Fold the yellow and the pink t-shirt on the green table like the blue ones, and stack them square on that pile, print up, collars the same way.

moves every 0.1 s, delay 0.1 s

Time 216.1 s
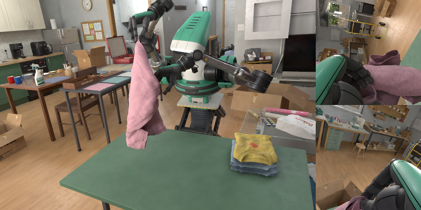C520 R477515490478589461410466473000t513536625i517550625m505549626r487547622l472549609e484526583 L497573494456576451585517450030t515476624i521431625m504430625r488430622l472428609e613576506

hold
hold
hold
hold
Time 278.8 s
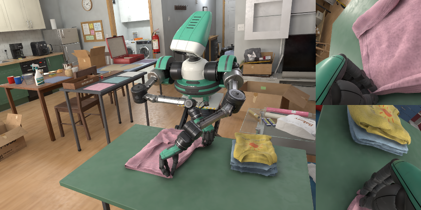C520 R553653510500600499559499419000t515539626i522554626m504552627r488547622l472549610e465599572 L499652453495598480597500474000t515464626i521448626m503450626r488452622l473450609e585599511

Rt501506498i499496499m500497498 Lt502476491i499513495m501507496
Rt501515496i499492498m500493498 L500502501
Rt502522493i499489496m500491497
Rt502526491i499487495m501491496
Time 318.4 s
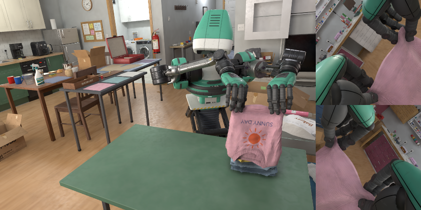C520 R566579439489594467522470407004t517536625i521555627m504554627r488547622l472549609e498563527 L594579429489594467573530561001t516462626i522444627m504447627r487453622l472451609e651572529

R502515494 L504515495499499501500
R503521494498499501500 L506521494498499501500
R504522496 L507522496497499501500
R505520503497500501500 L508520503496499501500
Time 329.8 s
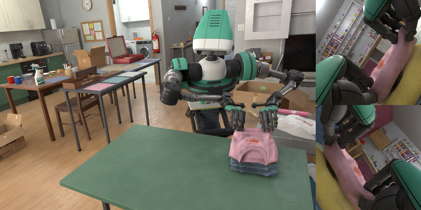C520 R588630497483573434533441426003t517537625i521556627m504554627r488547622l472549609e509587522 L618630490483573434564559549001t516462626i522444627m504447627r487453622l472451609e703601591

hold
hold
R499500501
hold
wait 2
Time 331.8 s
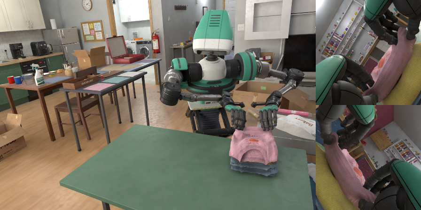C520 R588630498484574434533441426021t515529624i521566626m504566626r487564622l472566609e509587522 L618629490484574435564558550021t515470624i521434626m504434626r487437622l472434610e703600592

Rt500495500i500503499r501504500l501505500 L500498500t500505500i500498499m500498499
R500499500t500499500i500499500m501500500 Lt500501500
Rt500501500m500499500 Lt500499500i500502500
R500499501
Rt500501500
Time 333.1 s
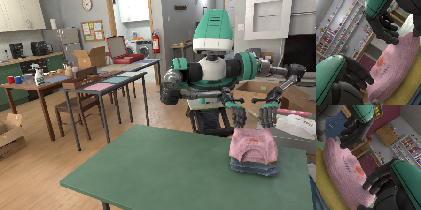C520 R590628503485580442532448420027t515525625i521568626m504568625r488568622l473570609e509587522 L620627495486580442565552555028t515474624i521432625m504432625r487432622l472430609e706588593

R503492513508500498500 L505491512508500498500
R502491512508500498500 L505491511508500498500
R502492509506500499500 L504492509507500499500
R501495506504500499500 L502494506505500499500
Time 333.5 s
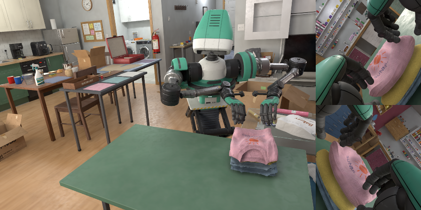C520 R591625508488587452530457415027t515525625i521568626m504568625r488568622l473570609e509588523 L623624500488587452567543561028t515474624i521432625m504432625r487432622l472430609e706581595

R501497503
R500499501501500500500
hold
hold
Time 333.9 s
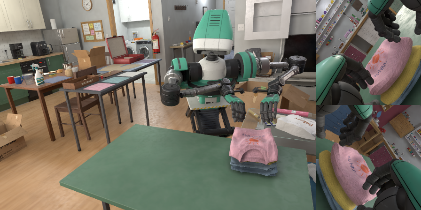C520 R591624510488588454530459414027t515525625i521568626m504568625r488568622l473570609e509588523 L623623501489588455567541562028t515474624i521432625m504432625r487432622l472430609e706580595

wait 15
R495492500502500499500t500496500i500504500m500504500r500504500l500504500e493494501 L503493500502499501500t500505500i500495500m500495500r500494500l500494500
R490485501505500498500t500491500i500510500m500510500r500510500l500510500 L506486500503497501500t500511500i500489500m500489500r500489500l500488500
R485479501507499497500t500486500i500515500m500515500r500513500l500512500 L509480500505495501500t500516500i500484500m500484500r500487500l501486500
R482476501508499497500t500483500i500517500m500517500r500514500l500514500 L510478501506495502500t500518500i500483500m500483500r500485500l501484499
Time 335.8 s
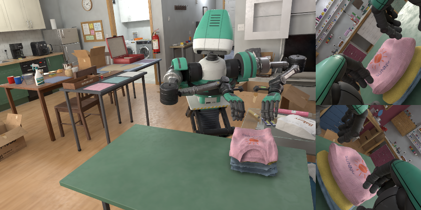C520 R589620510490591459529463412039t515520625i521574626m504574625r488575622l473577610e503586524 L625620501489590457565539565042t515481624i521425625m504425625r487424622l472422609e706577597

R480475500509499497500t500482500i500517500m500518500r500517500l500514498 L511477501507494502500t500518500i500483500m500482500r500482500l501486498
R479478499509499497500t500485500i500513500m500514500r500515500l500511497 L511479501507494502500t500513500i500488500r500486499
R478480499507499498500r500510499l500508497 L510480501506494501500l500494498
R477481498506499498500e471491513 L510481501505495501500
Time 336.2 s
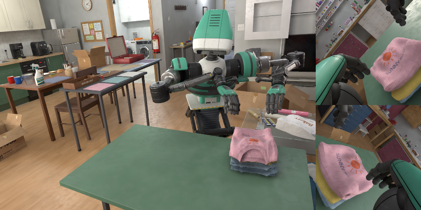C520 R580611510495595470530473408080t515500625i521594626m504594626r488594622l473592608e491584528 L630611502490593465558534574081t515501624i521405625m504405625r487405622l473406607e706573599

R476482497506499498500 L510482501505495501500
R475483497506499499500 L511483501506494500500
R474483496506499499500 L511484501506494500500
R473484495506498498500 L510485502505495501500
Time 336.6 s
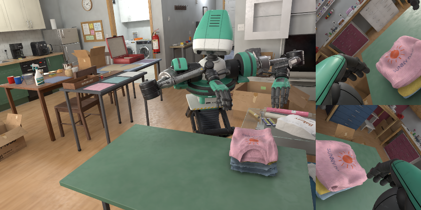C520 R570603509498598478531480407083t515497625i521595626m504596625r488596621l472597606e478581535 L634603503492596472551528581083t515503624i521404625m504404625r487404621l473403606e706572599

R472486494506498498500 L511486502505495501500
R471487493506499499500 L511486502506494500500
R471488492506499499500 L510488501506494500500
R471490491506499498500 L510490501505495501500
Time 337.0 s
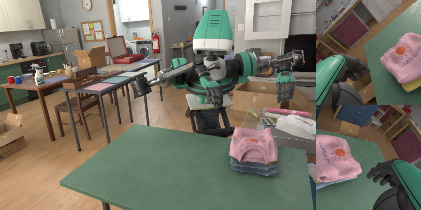C520 R557597507500599487532488406083t515497625i521595626m504596625r488596621l472597606e467580546 L639597504493598479544522587083t515503624i521404625m504404625r487404621l473403606e706573598

R476493493505499499500e483495522 L508493501504496501500
R484495496503499499500 L506494501503497500500
R493497498 L503497501
hold
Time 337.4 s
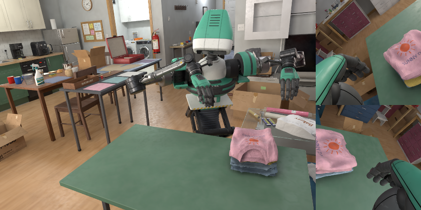C520 R549595505503600493534493406083t515497625i521595626m504596625r488596621l472597606e462579553 L642594504493598484539517590083t515503624i521404625m504404625r487404621l473403606e706574597

hold
hold
hold
hold
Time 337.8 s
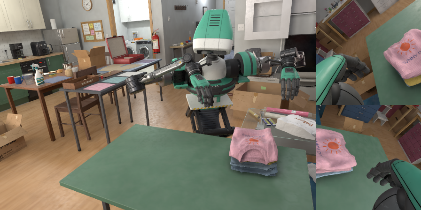C520 R549595505503600493534493406083t515497625i521595626m504596625r488596621l472597606e462579553 L642595504493599484539517590083t515503624i521404625m504404625r487404621l473403606e706574597

hold
hold
hold
hold
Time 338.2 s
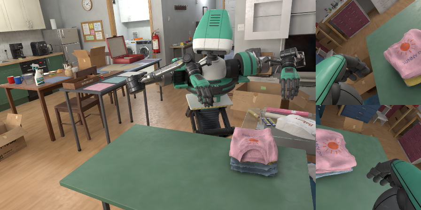C520 R549595505503600493534493406083t515497625i521595626m504596625r488596621l472597606e462579553 L642595504493599484539517590083t515503624i521404625m504404625r487404621l473403606e706574597

hold
hold
hold
hold
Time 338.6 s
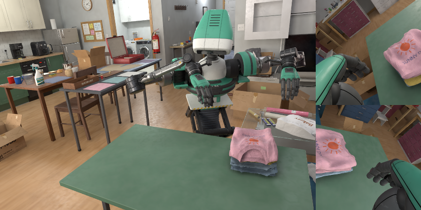C520 R549595505503600493534493406083t515497625i521595626m504596625r488596621l472597606e462579553 L642595504493599484539517590083t515503624i521404625m504404625r487404621l473403606e706574597

done
